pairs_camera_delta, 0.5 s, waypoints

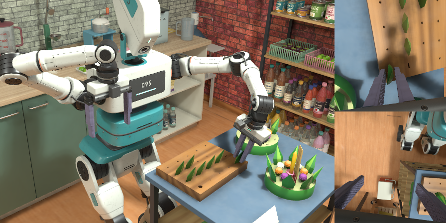R -189 49 1297, -3 89 46, 75 -29 60, 128. L 281 175 1527, -21 77 60, -68 -55 47, 22. Base. Camera 1752, 3 -89 -46

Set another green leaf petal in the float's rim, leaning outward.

R: position x=+0 y=+0 z=+0 | L: position x=+1 y=+1 z=+0 rotation rx=-0.1 ry=-0.1 rz=+0.0 grip=-22 | base forward=+0 left=+0 turn_left=+0.0
